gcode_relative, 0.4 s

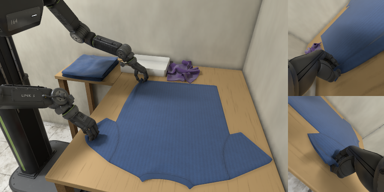R 453 -195 12, 0 0 -100, 100 6 1, 8, tips 14 35 100, 18 54 104, 4 57 104, -10 58 102, -24 59 92. L 543 305 12, 0 0 -100, -100 -6 0, 9, tips 14 -35 100, 17 -54 104, 4 -58 104, -10 -58 102, -23 -59 92. Base. Camera 823 -764 612, -20 82 -54, 97 24 0

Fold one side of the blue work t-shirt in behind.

T1 G91 G1 X-0.2 Y0.6 Z-1.2 A0.0 B0.0 C0.0 S16.4
T1 M100 (thumb) -1.1 -6.2 2.6
T1 M100 (index) 0.1 1.3 1.2
T1 M100 (middle) 0.0 -0.1 1.4
T1 M100 (ring) 0.0 -2.5 0.0
T1 M100 (little) 0.9 -3.6 0.0
T2 G91 G1 X-0.4 Y0.0 Z0.3 A0.0 B0.0 C0.0 S16.0
T2 M100 (thumb) -0.4 4.5 2.3
T2 M100 (index) 0.0 -1.8 1.5
T2 M100 (middle) 0.1 0.7 0.9
T2 M100 (ring) 0.0 3.7 0.0
T2 M100 (little) -0.2 3.6 0.0
